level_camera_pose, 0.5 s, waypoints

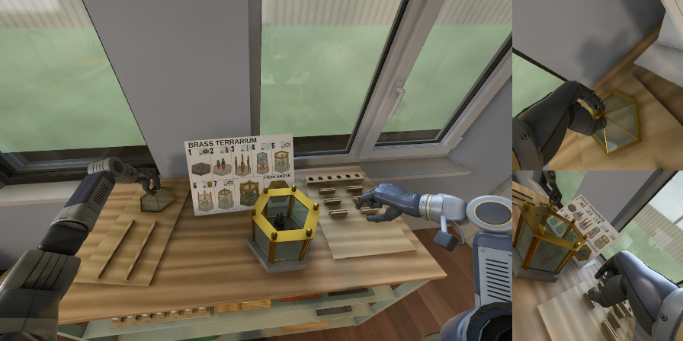R 312 447 334, -23 94 26, -61 -35 71, 13, tips 15 27 124, 15 66 125, 7 43 74, -10 40 66, -21 40 59. L -423 578 545, 0 100 0, -7 0 -100, 16, tips 15 -28 125, 24 -58 126, 6 -60 125, -10 -40 66, -21 -40 60. Base. Camera 650, 0 66 76, 100 0 0
R578612334477594526439465571013t500500500i500500500m500500500r500500500l500500500 L394645386500600500493500400016t500500500i500500500m500500500r500500500l500500500 B500500500

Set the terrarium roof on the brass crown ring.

R578612334477594526439465572014m500500499r500500499 L394644386500600500493500400000t501487497i499504498m500505498r500500496l500500497
